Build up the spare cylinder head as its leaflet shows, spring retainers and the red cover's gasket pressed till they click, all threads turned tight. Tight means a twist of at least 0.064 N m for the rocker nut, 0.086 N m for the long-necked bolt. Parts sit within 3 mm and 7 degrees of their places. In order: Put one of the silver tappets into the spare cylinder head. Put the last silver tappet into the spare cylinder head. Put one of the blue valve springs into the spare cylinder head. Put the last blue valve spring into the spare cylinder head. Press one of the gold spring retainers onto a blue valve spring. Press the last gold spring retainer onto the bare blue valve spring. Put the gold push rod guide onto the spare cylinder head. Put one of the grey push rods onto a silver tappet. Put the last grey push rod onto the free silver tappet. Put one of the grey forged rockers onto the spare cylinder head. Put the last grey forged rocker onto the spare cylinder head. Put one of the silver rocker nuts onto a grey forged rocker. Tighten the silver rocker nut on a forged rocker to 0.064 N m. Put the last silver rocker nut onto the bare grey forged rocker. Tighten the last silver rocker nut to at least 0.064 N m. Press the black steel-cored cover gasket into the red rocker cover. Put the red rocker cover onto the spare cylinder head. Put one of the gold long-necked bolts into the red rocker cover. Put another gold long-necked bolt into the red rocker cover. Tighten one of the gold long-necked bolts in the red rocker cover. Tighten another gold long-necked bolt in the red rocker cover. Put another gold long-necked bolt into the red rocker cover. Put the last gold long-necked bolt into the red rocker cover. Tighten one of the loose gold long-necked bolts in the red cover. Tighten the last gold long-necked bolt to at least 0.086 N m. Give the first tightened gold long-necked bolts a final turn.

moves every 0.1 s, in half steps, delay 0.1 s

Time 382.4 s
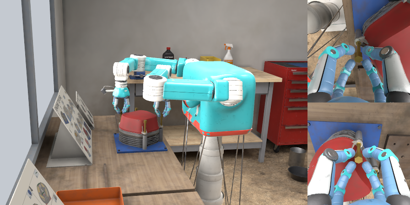C515 R462619657499600499552502586022t500482623i518500623m500518623r484500622e480568727 L514620650499600501440500420023t500518623i518500623m500482623r482500623e505571578

hold
Rt500505500i495500500m500496500r501500501 Lt500495500i495500500m500504500r503500500
R501498499500502500500i494500500m500495500r503500501 L503498500500502500500r504500500
R501498499500506500500t500505500i494500500m500494500r503500501 L503498500500506500500t500494500i494500500m500505500r504500500
R501498501500508500500t500505500i494500500m500494500r504500501 L503498500500508500500t500494500i494500500m500505500r505500500
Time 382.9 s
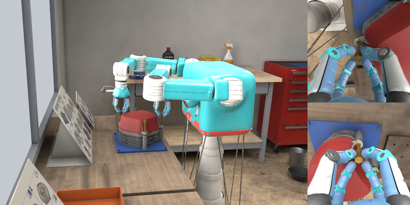C515 R462619657499600499553501585015t500486623i514500624m500515623r486500623e480568727 L514620650499600501439500420016t500514623i515500623m500485623r485500623e505571578

R501496501500508500500t500502500i499500499m500494500r505500500 L501498501500508500500t500494500i494500500m500505500r505500500
R503496500500506500500t500500499r506500500 L501498501500506500500t500500499i494500499m500501500r505500500
R503498500500512500500t500505498i493500497m500495497r505500498 L501498501500512500500t500495497i495500497m500505497r504500498
R501498501499542501500t500510495i485500493m500489493r510500494 L501498501500542500500t500490495i488500493m500512494r510500494
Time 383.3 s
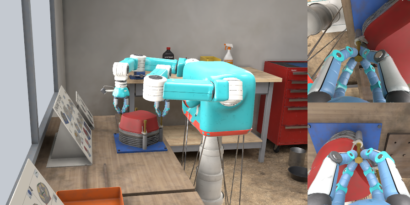C515 R462619657499600499558501582011t500487624i514500624m500511625r488500624e480568727 L514620650499600501435500424013t500512624i511500624m500486624r488500624e505571578

R501498501500572500500t500512495i482500492m500486492r512500492 L501498501500572500500t500485492i482500489m500518490r516500490
R501496501500592500500i484500492 L501498501499592501500i481500488m500519489r517500489
R501496501500604500500e500492500 L501496501499604501500
R501496501500608500500r513500493 L504496501500608500500i482500489
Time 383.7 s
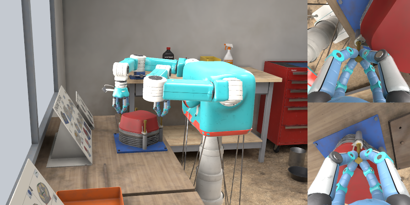C515 R462619657499600499593502538008t500489624i512500624m500510623r489500623e480568727 L514620650499600500404499471010t500510623i510500623m500488623r489500623e505571579

R501496501500608500500t500511494m500486492r514500492 L504496501500608500500
R503496503500610500500t500512493i483500490m500484490r516500491 L504496501500610500500
R503496503499610499500t500513493i481500489m500482489r517500490e501492504 L504496501499610501500
R503496503499608499500t500513492i480500488m500481488r518500489 L504496501499608501500
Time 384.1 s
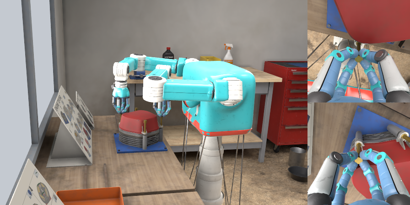C515 R462619657499600498590500457008t500489624i511500624m500510623r488500623e480567727 L514620650499600501414499551009t500510624i510500623m500488623r489500623e505572579

R503496503501608499500 L506496500500608500500
R503496503501608499500i481500489 L504496499500608500500e500512497
R503496503500610500500e501492504 L504496499500610500500
R504496504500610500500 L504496499497610500500
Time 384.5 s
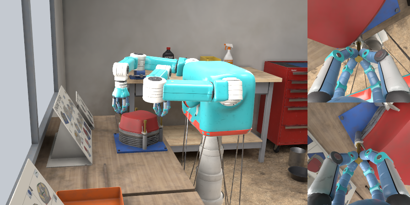C515 R461619657499600498531499405007t500489623i511500624m500510623r489500623e480566727 L514620651499600501478499598009t500510624i510500623m500488623r489500622e505573579

R506496503501608499500 L504496499499608501500
R504496501501608499500 L504496499499608501500
R504496501500608500500e501490501 L503496497499608501500
R506496503500608500500 L503496497497608500500
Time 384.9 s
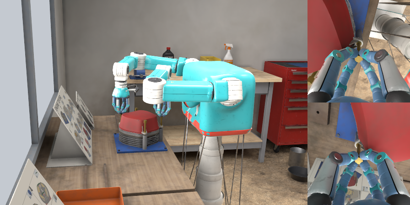C515 R461619657499600499451498413007t500490623i511500624m500511623r489500623e480564727 L514620651499600501557500582009t500510624i510500623m500488623r489500622e505573579

R506496503499608499500 L503496497497608500500
R504496501499608499500e501490501 L503496497499608501500
R504496501501608499500 L503496497499608501500
R504496501501610499500 L500496497499608501500
